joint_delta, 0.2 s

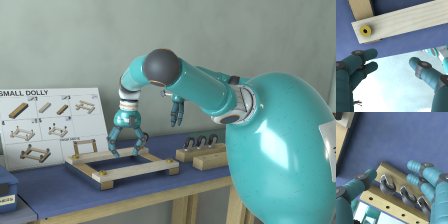R joints 99 48 -56 101 -91 99 -40, 491 -68 149, 0 7 -100, 40 -91 -7, 47, tips 0 -33 145, 12 32 147, -12 31 146. L joints 79 117 -61 132 -76 71 -79, 349 383 132, 3 -2 -100, -44 -90 0, 49, tips 0 36 145, 12 -30 146, -12 -30 146. Torso joints 407. Base. Camera -546 1329 535, 60 -78 -19, -78 -62 9

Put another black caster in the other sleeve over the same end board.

R487523506529502499598501t500501500i500500500m500501501 L500499500500499500500491t500499500i500499500m500499500 B500500500
